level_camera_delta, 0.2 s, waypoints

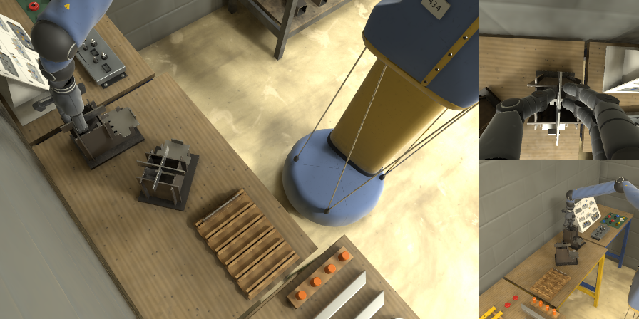R -409 1003 559, -15 99 0, -58 -9 81, 13, tips 0 -18 176, 15 17 178, -15 17 178. Base. Camera 1187, 7 91 41, 100 -8 0

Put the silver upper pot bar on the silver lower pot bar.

R500500500500500500506t500497500i500502500m500503500 B500500500
